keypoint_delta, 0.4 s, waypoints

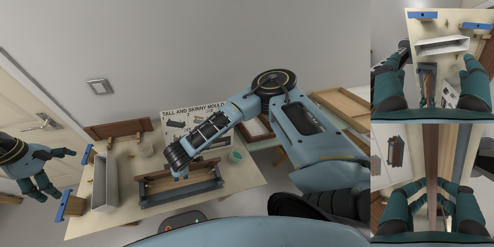R -26 547 193, -3 98 18, 22 18 -96, 9, tips 19 -13 131, 19 12 131, -19 13 130, -19 -13 131. L -395 398 127, 0 100 0, -23 0 97, 112, tips 19 66 131, 19 -66 131, -19 -66 131, -19 66 131. Base. Head -13 50. Camera 1574, 0 77 64, 100 0 0

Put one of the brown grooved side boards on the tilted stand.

R500504501503501491498498509t500510496i500482491m500483491r500517491 L500500500 B500500500 E500500
